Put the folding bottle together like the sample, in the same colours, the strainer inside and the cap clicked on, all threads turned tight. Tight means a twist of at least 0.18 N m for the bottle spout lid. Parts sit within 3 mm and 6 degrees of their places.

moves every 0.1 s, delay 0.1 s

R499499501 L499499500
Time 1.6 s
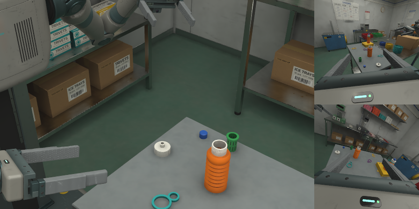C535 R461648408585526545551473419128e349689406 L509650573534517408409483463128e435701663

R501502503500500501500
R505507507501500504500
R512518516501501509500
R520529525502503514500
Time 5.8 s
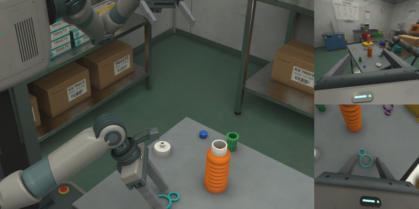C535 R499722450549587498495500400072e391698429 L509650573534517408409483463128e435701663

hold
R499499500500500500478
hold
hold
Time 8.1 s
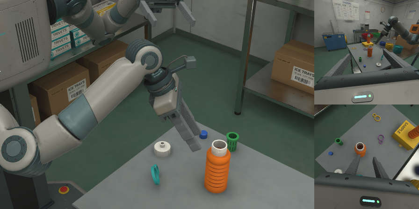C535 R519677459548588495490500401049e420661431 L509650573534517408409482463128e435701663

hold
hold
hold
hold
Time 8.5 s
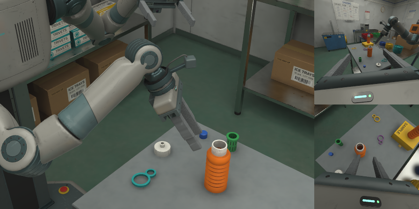C535 R519677458549587495490500401049e420661431 L509650573534517408409483463128e435701663

hold
R493502502500499500500
R486507504500498500500
R474517508500496500500
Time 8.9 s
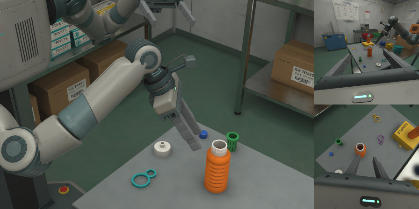C535 R519677459549587495490500400049e420661431 L509650573534517408409483463128e435701663

R463525512500495500509
R455532514500493501500
R451535517500492501512e467525480
R450538517500491501500e464523479
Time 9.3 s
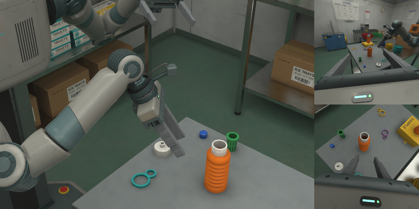C535 R507686463549587498496499400070e413669427 L509650573534517408409483463128e435701663

R451540517500491501512
R453544516501491501500
R457545515501491501500
R466543511501493501500
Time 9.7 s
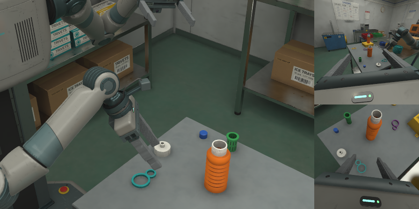C535 R492700468548587502506499400082e401678421 L509650573534517408409483463128e435701663

R476538508500494501500
R487530505
R494521502
R497512501
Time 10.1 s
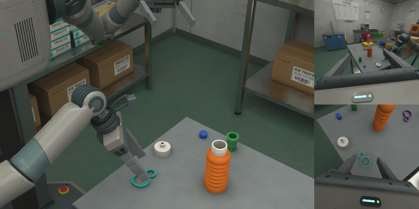C535 R485712471547588505513499401082e391686420 L509650573534517408409483463128e435701663

R498505500
hold
hold
hold
R499504500500500500497
